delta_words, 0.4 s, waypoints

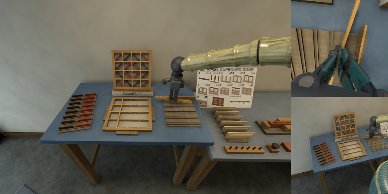R 177 539 631, 0 100 0, 22 0 97, 5. Base. Camera 604, 0 64 76, 100 0 0

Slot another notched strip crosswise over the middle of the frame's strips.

R left 89 up 1 near 30 cw 25 close 5 B500500500
